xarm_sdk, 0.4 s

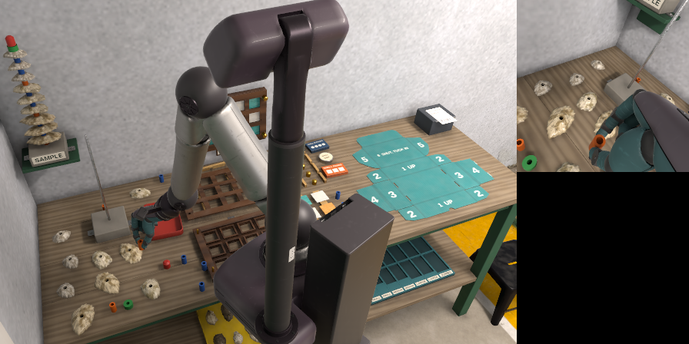R 437 197 172, -4 31 -95, 99 12 0, 3, tips 15 33 124, 16 59 125, 6 44 65, -10 42 58, -22 41 52. Base. Camera -425 540 1152, 57 -52 -64, -67 -74 1
arm.set_servo_cartesian([437.1, 197.0, 171.6, -179.7, -18.1, 96.9])
arm.set_gripper_position(29)
arm.move_thumb(15.1, 33.3, 124.2)
arm.move_index(15.6, 59.3, 125.4)
arm.move_middle(6.5, 43.9, 65.2)
arm.move_ring(-10.4, 42.4, 57.5)
arm.move_little(-21.6, 41.4, 52.1)
base.move(0.0, 0.0, 0.0)

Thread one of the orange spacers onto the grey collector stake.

arm.set_servo_cartesian([522.1, 187.0, 260.1, -179.9, -17.9, 87.9])
arm.set_gripper_position(0)
arm.move_thumb(15.9, 39.5, 122.5)
arm.move_index(16.7, 53.8, 124.2)
arm.move_middle(6.4, 43.9, 65.0)
arm.move_ring(-10.6, 42.7, 57.5)
arm.move_little(-21.1, 40.9, 52.3)
